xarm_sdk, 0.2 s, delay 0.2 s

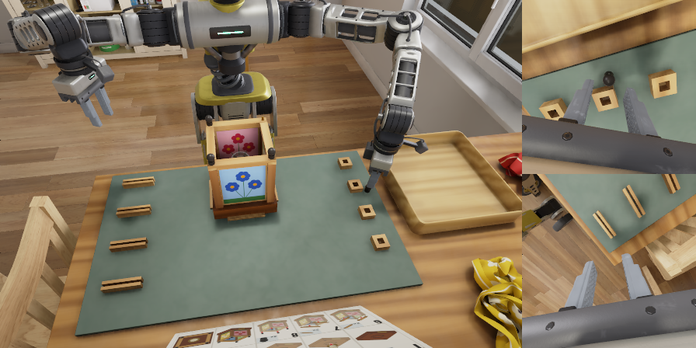R 369 -330 283, 1 0 -100, 91 -41 1, 34. L 484 356 73, 0 0 -100, 87 -50 0, 40. Base. Camera 994 -39 732, -65 9 -75, 14 99 0
right.set_servo_cartesian([368.7, -330.4, 282.6, 179.6, 0.1, 66.0])
right.set_gripper_position(264)
left.set_servo_cartesian([484.3, 355.6, 72.7, 179.9, -0.2, 60.2])
left.set_gripper_position(311)
base.move(0.0, 0.0, 0.0)

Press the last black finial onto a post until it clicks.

right.set_servo_cartesian([368.9, -330.3, 282.5, 179.6, 0.1, 66.0])
left.set_servo_cartesian([484.3, 355.5, 43.1, 180.2, 0.2, 59.7])
